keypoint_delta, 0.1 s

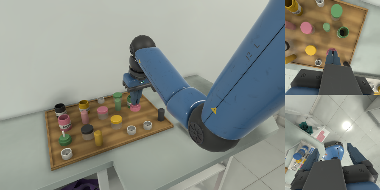R 664 270 692, 0 100 0, 97 0 -24, 94. L -25 379 607, -12 97 22, 86 0 50, 4. Base. Camera 475, 0 51 86, 100 -1 0

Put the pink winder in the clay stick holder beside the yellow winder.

R500500500 L544477496502501498508501506 B500500500
